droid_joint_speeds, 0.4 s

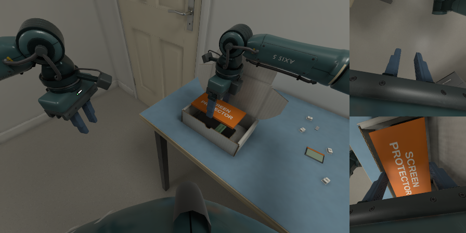R joints 89 27 -88 85 -92 91 7, 514 -108 100, 1 0 -100, 77 -63 1, 83. L joints 79 62 -69 122 -88 103 -41, 377 254 139, -1 1 -100, -99 17 1, 28. Torso joints 331. Base. Head 4 46. Camera 109 6 460, 69 5 -72, 7 -100 0

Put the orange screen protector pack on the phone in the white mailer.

[-0.17, -0.01, -0.08, -0.08, -0.13, -0.18, -0.06, 0.26, 0.00, 0.00, 0.00, 0.00, 0.00, 0.00, 0.00, 0.74, 0.000, 0.000, 0.000, 0.000, 0.00, 0.00]
